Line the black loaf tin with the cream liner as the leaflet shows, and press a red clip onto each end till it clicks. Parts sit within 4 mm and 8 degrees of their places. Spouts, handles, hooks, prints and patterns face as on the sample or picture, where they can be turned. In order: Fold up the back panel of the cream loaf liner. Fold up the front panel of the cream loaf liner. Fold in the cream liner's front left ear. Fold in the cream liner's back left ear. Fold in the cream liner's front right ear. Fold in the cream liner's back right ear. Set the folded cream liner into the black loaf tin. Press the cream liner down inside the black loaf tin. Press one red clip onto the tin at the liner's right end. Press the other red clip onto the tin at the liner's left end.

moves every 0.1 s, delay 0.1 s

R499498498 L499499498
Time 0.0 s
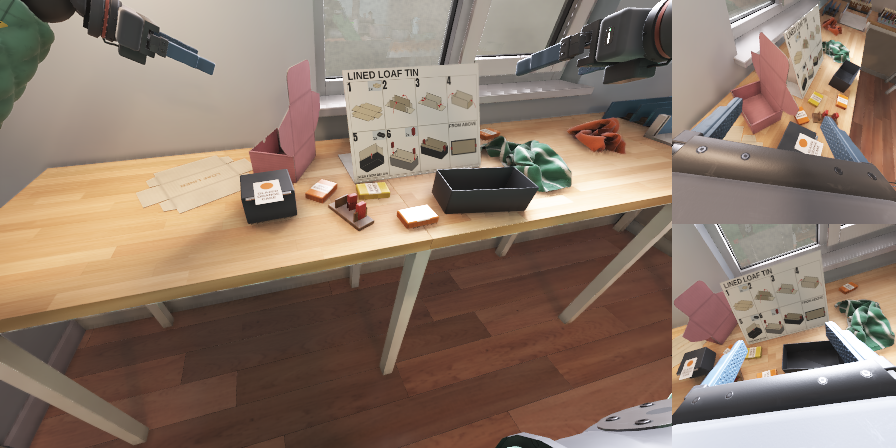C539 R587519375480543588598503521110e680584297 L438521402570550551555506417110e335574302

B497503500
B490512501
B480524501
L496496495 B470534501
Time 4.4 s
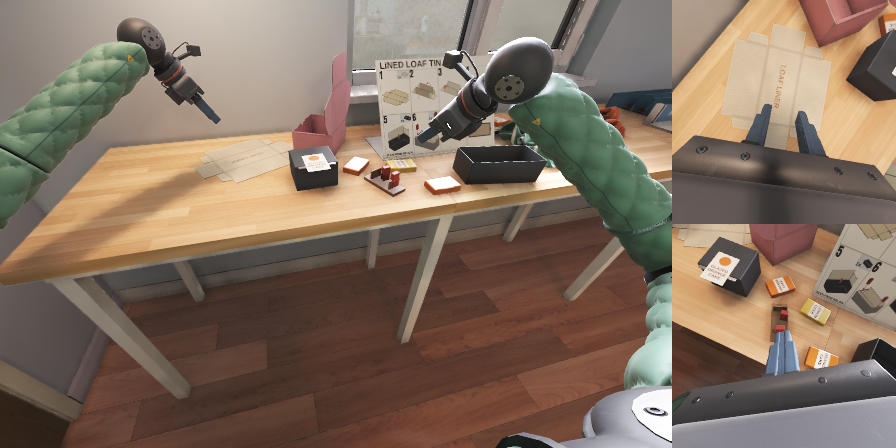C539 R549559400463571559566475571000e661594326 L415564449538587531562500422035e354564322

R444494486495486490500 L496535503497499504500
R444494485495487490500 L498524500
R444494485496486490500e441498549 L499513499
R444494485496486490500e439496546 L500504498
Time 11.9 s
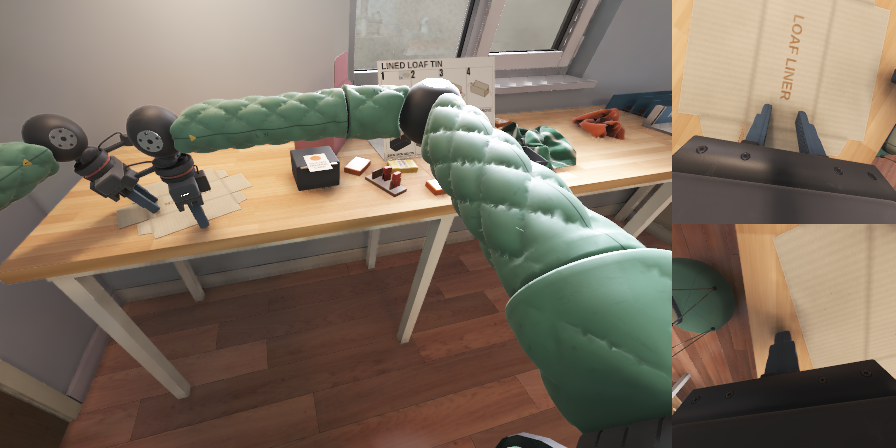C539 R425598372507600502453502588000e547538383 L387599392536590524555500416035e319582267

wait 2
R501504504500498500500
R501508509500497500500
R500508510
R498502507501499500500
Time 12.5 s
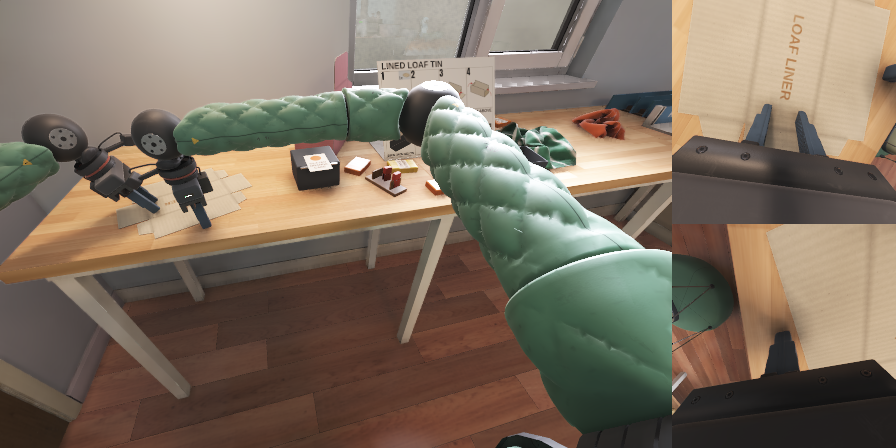C539 R425600374507600502450502587000e547539384 L387599392536590523555500416035e319582267

R497502507
R496501508500500501500
R497499506496500507500
R499496503493499513500
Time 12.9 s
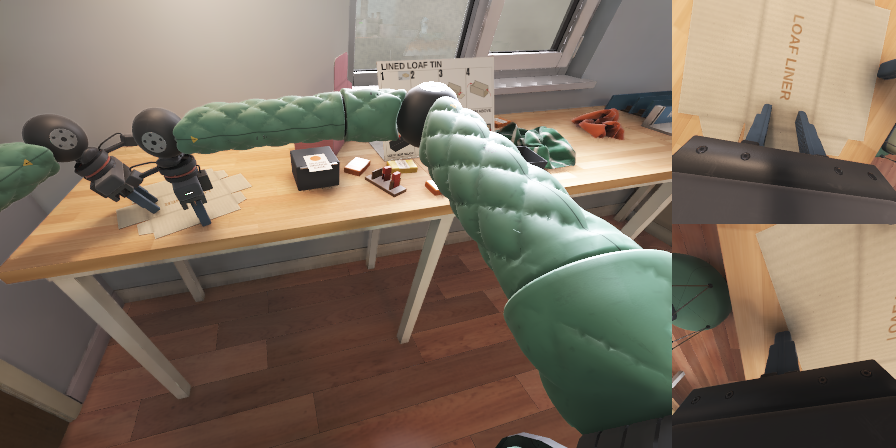C539 R424600376507600502450502586000e546540384 L387599392536590524555500416035e318582267

R500494502491497516500e527522503 L503506499499500501500
R500492502491495517500
R499492502493493517500
R498491502495492517500
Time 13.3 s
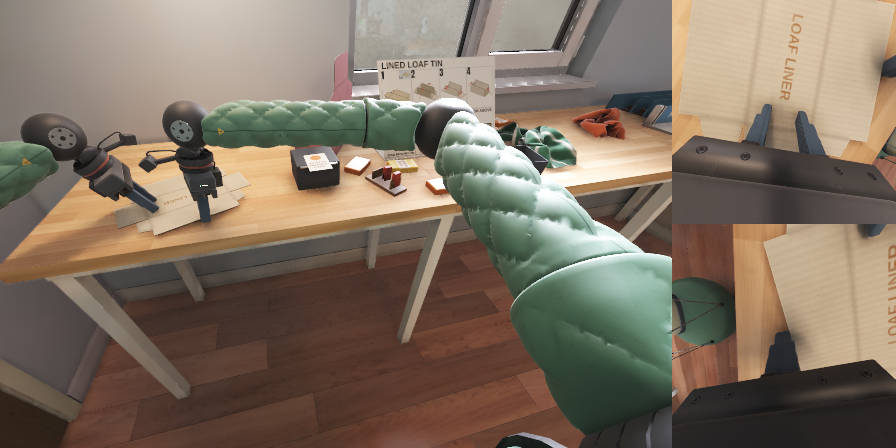C539 R424598377485598488445502583000e557547385 L386599392535591524556500417035e318581267

R498490502500494517500
R497489503505498518500
R496486504509500518500
R495485506510501517500
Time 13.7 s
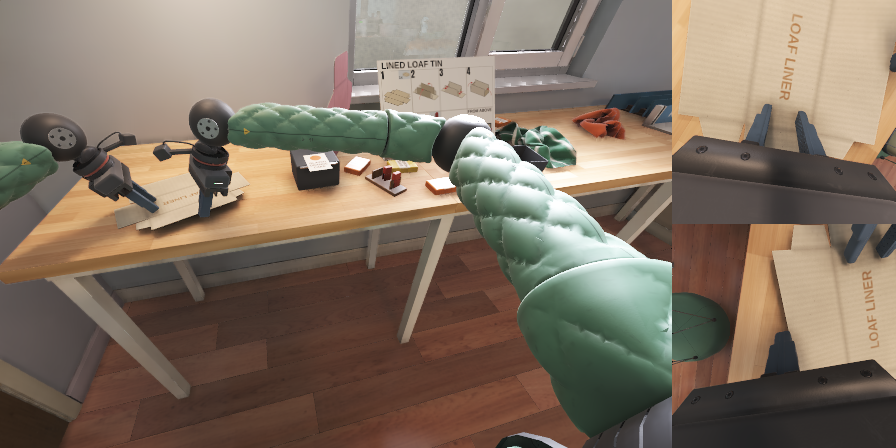C539 R423595378464592488441487579000e567555384 L386599392535591524556501417035e318581267

R493483509510501514500
R491483512509502510500
R489483515
R487484516503501503500
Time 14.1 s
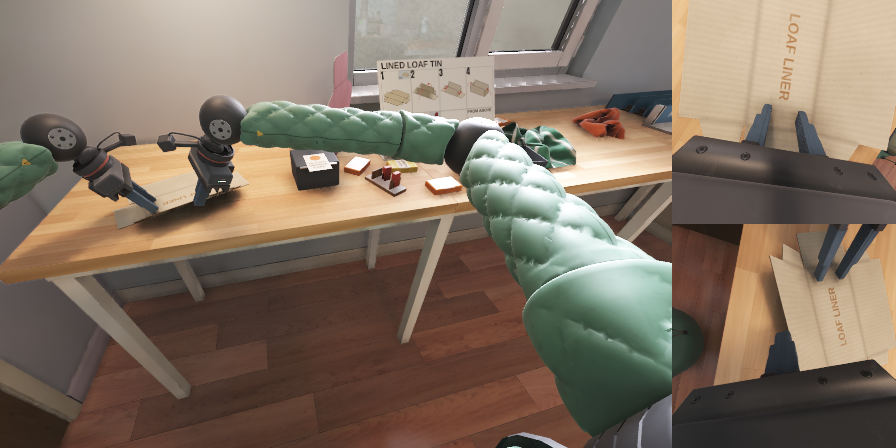C539 R420589382449586500446467577000e573556384 L386599392535591524556501417034e318581267

R486486518501500501500
R486487519
R486491520
R487494520
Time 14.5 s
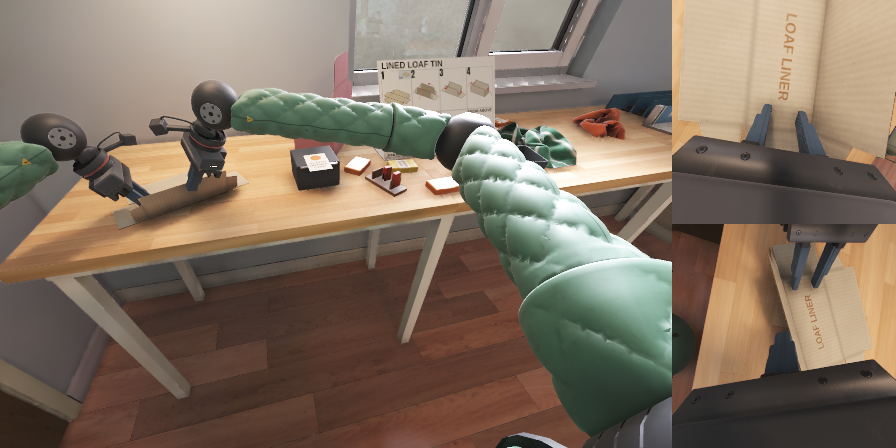C539 R415584389448585501446466577000e569554384 L386599392535591524556500417034e318581267

R490497517
R491496513499500500500
R491481511494500496500
R488466514489501492500 L503506499500501500500
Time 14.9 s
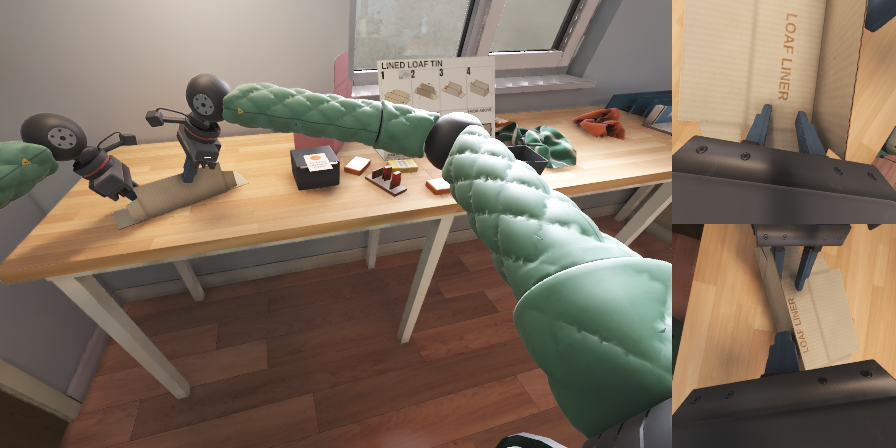C539 R410583397449586500446468577000e564554385 L386599392535591524556500417034e318581267

R480466522485501489500
R475480532485500488500
R473495539490499488500
R472503543496499487500
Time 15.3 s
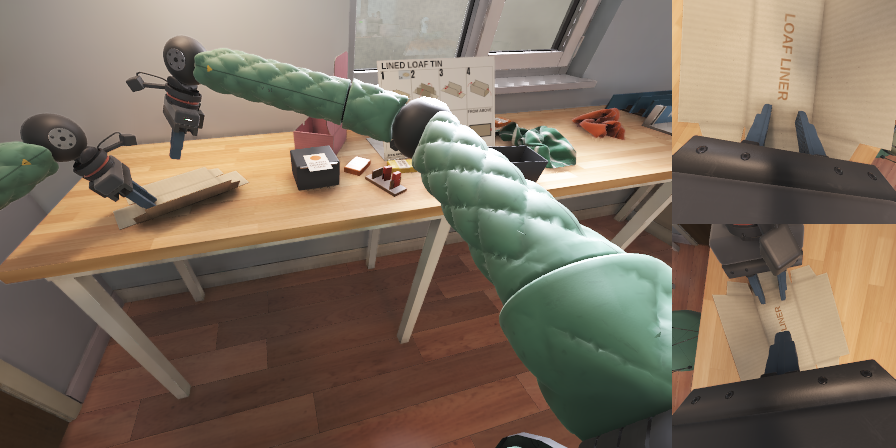C539 R403572405460590484443489582000e545546384 L386599392535590524555500417035e318581267

R473508543504499486500
R473510544511498485500
R475517542514497485500
R478525537514497485500
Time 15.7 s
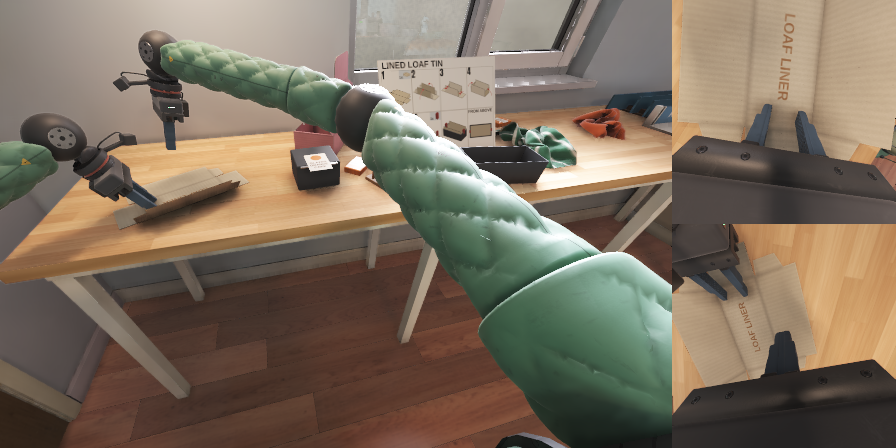C539 R391575423479596484440500580000e517539377 L387599391535590524555500417035e319581267

R485534526513497486500
R491537515513497487500
R497530506510498491500
R500520501507499494500
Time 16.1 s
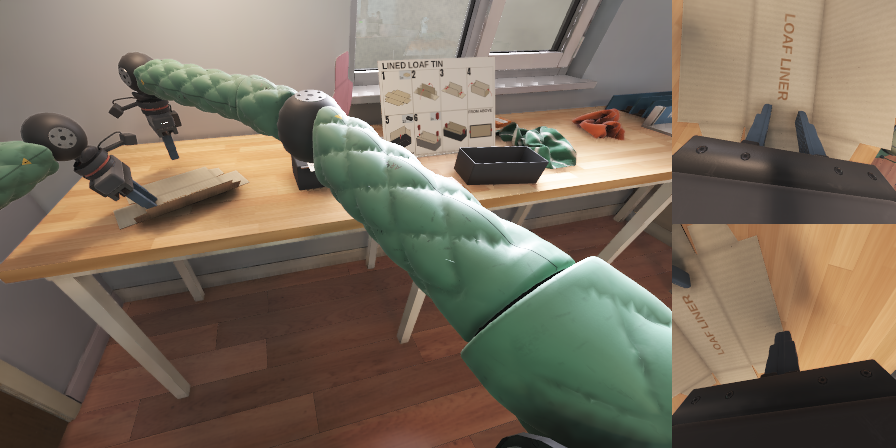C539 R384590435501600502436499577000e493539366 L387599392535590524555500417035e319581267

R502509501
R502504499
R502500499501500500500
hold
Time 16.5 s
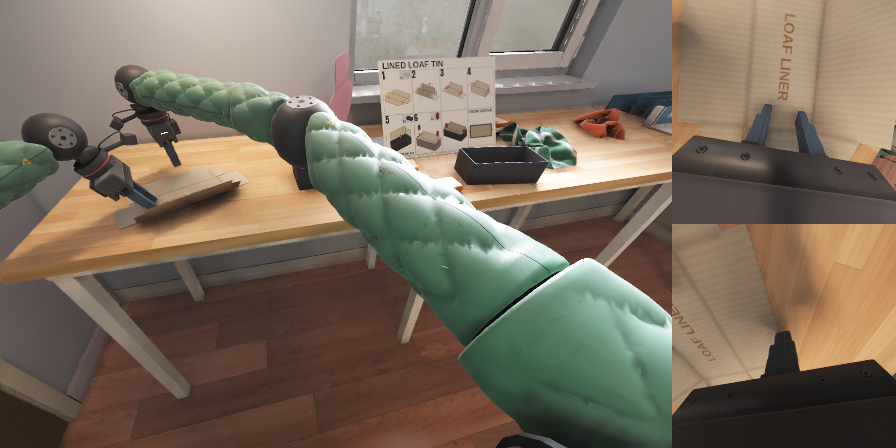C539 R384594436504600506436498577000e490541365 L387599392535590524555500417035e319581267

hold
R504502496 L504506496499504500500
R506506493500501500500 L507506493499507501500
R509509493500502500500 L508506491500509501500
